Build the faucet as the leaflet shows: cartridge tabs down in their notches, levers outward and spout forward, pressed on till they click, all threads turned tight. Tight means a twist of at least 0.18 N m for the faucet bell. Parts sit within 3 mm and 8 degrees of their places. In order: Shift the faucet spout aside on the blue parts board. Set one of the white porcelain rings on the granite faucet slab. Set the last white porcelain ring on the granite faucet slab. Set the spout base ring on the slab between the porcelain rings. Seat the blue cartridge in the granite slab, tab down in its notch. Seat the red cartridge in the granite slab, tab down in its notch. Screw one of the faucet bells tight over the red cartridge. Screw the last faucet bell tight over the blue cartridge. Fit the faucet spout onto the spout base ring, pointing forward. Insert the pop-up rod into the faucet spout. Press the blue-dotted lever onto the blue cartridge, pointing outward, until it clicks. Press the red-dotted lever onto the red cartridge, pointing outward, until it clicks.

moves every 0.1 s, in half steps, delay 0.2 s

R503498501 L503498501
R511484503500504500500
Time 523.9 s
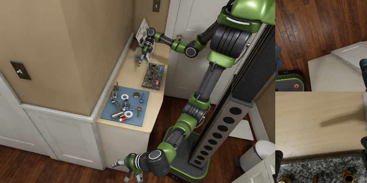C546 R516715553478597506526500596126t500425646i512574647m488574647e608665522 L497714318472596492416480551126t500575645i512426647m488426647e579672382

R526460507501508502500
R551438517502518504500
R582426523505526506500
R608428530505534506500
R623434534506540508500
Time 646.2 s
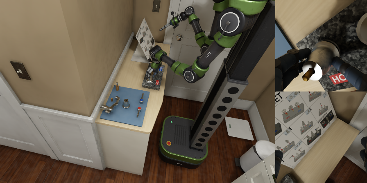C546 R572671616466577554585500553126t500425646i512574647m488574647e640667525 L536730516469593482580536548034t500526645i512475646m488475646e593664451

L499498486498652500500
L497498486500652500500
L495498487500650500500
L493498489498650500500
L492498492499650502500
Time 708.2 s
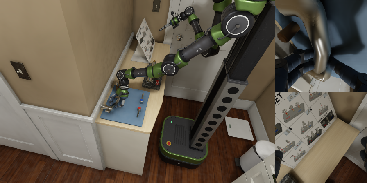C546 R572671616466577554585500553126t500425646i512574647m488574647e640667525 L468741447448580470579532447016t500516644i512483647m488483646e555649449

hold
L506496499
L517494496
L527486493
L528464495
L525440500496502501500
L523422511486512503500t500475488
L528414524476524502500t500472485i500527487m500524489
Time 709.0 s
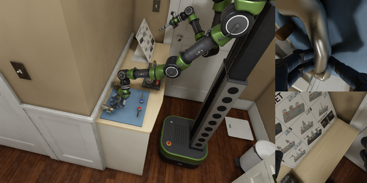C546 R572671616466577554585500553126t500425646i512574647m488574647e640667525 L470740446448580470579531447016t500516644i512483647m488483646e560653447

L538420538466534502500t500469482i500530485m500527487
L547428550459538502500t500467480i500532483m500529485
L555440557455542503500
L558448562453542503500
L561456563453544503500
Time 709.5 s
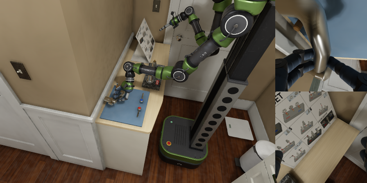C546 R572671616466577554585500553126t500425646i512574647m488574647e640667525 L476725451442575467569522431016t500516644i512483647m488483646e573659447

L563460565453542503500
L564466567455544503500
L564470567455542503500
L566474568455544503500
L566474568453544503500
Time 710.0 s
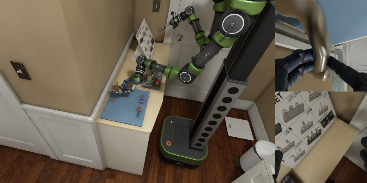C546 R572671616466577554585500553126t500425646i512574647m488574647e640667525 L487716463431563464545498411016t500516644i512483647m488483646e585663449

L566476568453544503500
L566478568455542503500
L566480568455542503500
L566482568455542501500
L566484566455544501500t500468482
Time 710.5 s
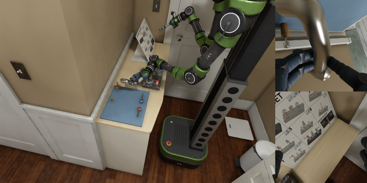C546 R572671616466577554585500553126t500425646i512574647m488574647e640667525 L499711477420551468517469407016t500516644i512483647m488483646e594665448

L566486566455544501500
L568486566455544503500
L568488568455544503500
L566488568455544503500
L566490568455544503500
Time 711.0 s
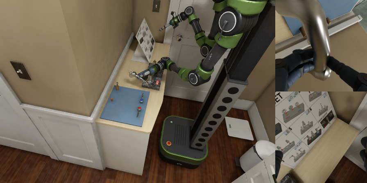C546 R572671616466577554585500553126t500425646i512574647m488574647e640667525 L511709490412543477494444418016t500516644i512483647m488483646e601666446

L566490568455544503500
L566490568455544503500
L566492566455544501500
L566492566455544501500
L566492566455544503500
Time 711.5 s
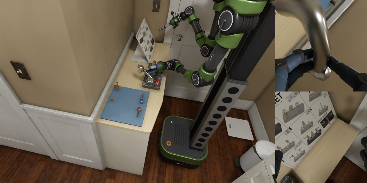C546 R572671616466577554585500553126t500425646i512574647m488574647e640667526 L523707504407537492474422444016t500516644i512483647m488483646e605667443

L566494568455544503500
L566498566455542503500
L563500565457540502500
L555502555466534502500
L543504543475526500500
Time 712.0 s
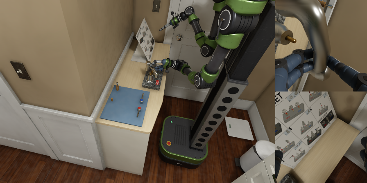C546 R572671616466577554585500553126t500425646i512574647m488574647e640667526 L537706520407536510463409484016t500516644i512483647m488483646e607667439

L527504524485516499500
L515502511
hold
hold
Li500533482m500530484
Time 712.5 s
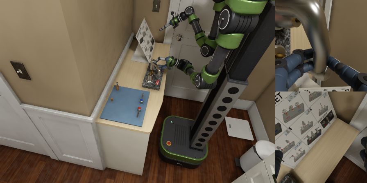C546 R572671616466577554585500553126t500425646i512574647m488574647e640667526 L545707529410538519462408507016t500516644i512483647m488483646e608667438

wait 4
Lt500469483
hold
hold
L501510498501504498500
L500522500502506493500
L500530500502506491500
L500530500
L502532500
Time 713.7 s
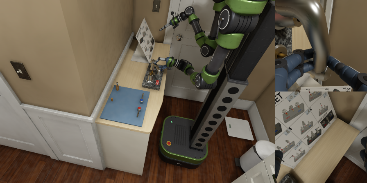C546 R572671616466577554585500553126t500425646i512574647m488574647e640667526 L545708529411540521461408507016t500516644i512483647m488483646e608667437

L502536500
L501538498500502500500
L501536498
L501524498
hold
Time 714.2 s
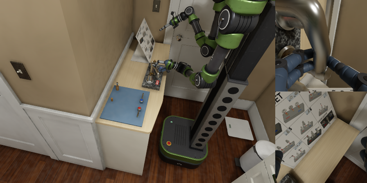C546 R572671616466577554585500553126t500425646i512574647m488574647e640667526 L545716529412542523459409507016t500516644i512483647m488483646e608667440

hold
hold
hold
L501500498t500483493i500518492m500516493
Lt500499500i500501500m500501500
Lt500501500i500499500m500499500
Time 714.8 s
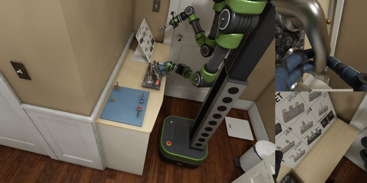C546 R572671616466577554585500553126t500425646i512574647m488574647e640667526 L545719529412542523459409508016t500516644i512483647m488483646e608667441

Lt500502500i500498500m500497500
Lt500503500i500497500m500497500
Lt500508500i500491499m500492500
Lt500513501i500485499m500488500
Li500489499m500490500
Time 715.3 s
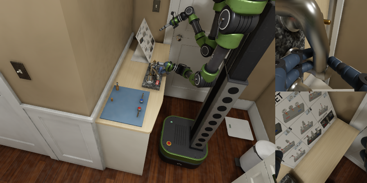C546 R572671616466577554585500553126t500425646i512574647m488574647e640667526 L545719529412542523459409508023t500519644i512479647m488480646e608667441

Lt500507501i500495500
hold
L513494495t500502500
L533486490
L554472485504502499500
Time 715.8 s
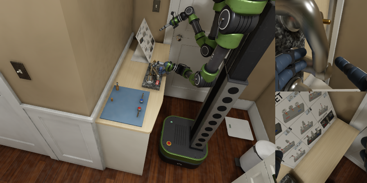C546 R572671616466577554585500553126t500425646i512574647m488574647e640667526 L545719529412542523459409508047t500532645i512468647m488468646e608667441

L569462479509504496500
L563458480521502487500
L542466486538498472500
L518472491552492460500
L505478497560486452500
